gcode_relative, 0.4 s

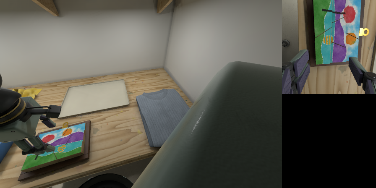R 527 38 170, 17 2 -99, 86 -50 14, 69. Base. Camera 212 -61 489, 49 -53 -69, -73 -68 0

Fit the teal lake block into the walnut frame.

G91 G1 X-0.2 Y-0.4 Z1.3
